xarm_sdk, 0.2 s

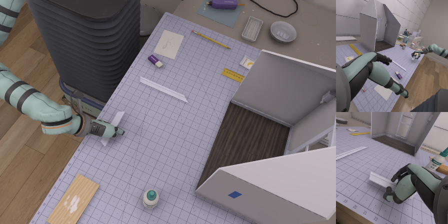R 367 -443 33, -1 48 -88, 100 1 -1, 9, tips 15 23 91, 15 53 91, 5 37 56. L 336 48 203, -46 -72 -51, -86 51 5, 81, tips 13 10 103, 18 -89 104, 3 -89 105. Camera 595 -707 834, -11 44 -89, 90 42 10
right.set_servo_cartesian([366.7, -443.2, 33.1, -179.6, -28.5, 90.3])
right.set_gripper_position(97)
right.move_thumb(14.5, 23.0, 90.8)
right.move_index(14.8, 52.8, 91.4)
right.move_middle(5.2, 36.7, 55.7)
left.set_servo_cartesian([336.0, 47.7, 202.8, 174.7, -58.9, -116.2])
left.set_gripper_position(850)
left.move_thumb(12.7, 10.2, 103.3)
left.move_index(17.8, -89.0, 104.3)
left.move_middle(3.4, -89.4, 105.3)

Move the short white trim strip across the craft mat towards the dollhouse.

right.set_servo_cartesian([403.8, -419.8, 39.4, -179.6, -28.4, 90.3])
right.set_gripper_position(65)
right.move_thumb(14.5, 24.1, 89.9)
right.move_index(14.9, 49.6, 90.0)
right.move_middle(5.1, 36.6, 56.2)
left.set_servo_cartesian([336.3, 47.9, 202.6, 174.8, -58.9, -116.3])
